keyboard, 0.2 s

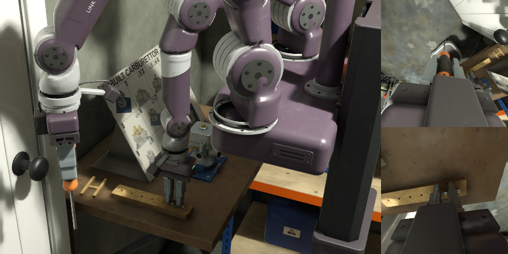R -17 819 1115, 0 100 0, 92 0 -39, 19. L -207 531 808, 1 100 0, -24 0 97, 32. Base. Camera 852, 1 48 88, 100 -3 0

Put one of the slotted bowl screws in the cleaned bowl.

R> f1 L> x9
